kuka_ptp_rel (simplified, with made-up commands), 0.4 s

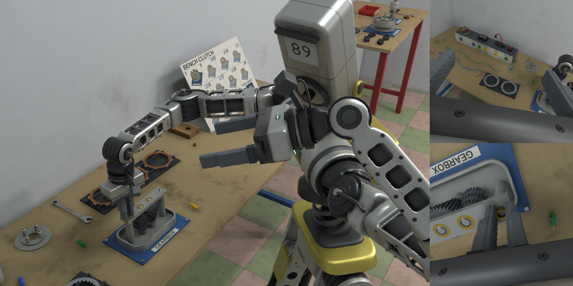R joints 82 24 -84 74 -98 91 -77, 528 -115 128, 0 0 -100, 80 60 0, 12. L joints 32 105 30 127 -73 62 27, 345 260 570, 90 -31 -29, -36 -93 -11, 110. Torso joints 469. Base. Camera 453 856 956, -15 -83 -54, -98 18 -1

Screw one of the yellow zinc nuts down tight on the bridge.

R: PTP_REL {A1 -1.11, A2 0.15, A3 1.80, A4 0.40, A5 -1.25, A6 0.87, A7 46.39}
R: GRIP(0.0)
L: PTP_REL {A1 0.09, A2 -0.03, A3 0.03, A4 0.03, A5 0.02, A6 0.08, A7 0.03}
